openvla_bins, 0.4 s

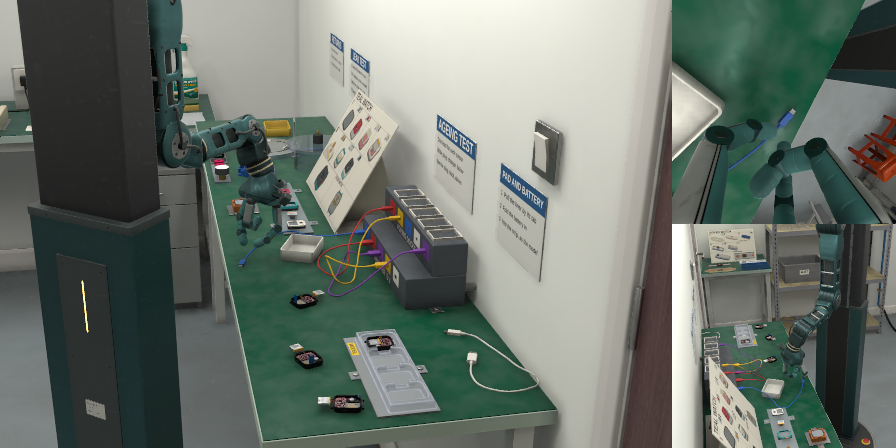R -193 38 1959, -25 96 13, -95 -23 -19, 22, tips 0 -18 147, -18 -11 98, -16 9 153. Base. Camera 775, 1 -94 -35

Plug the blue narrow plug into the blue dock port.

127 130 129 126 115 122 38 128 128 128 128 128 128 128 128 128 128 128 128
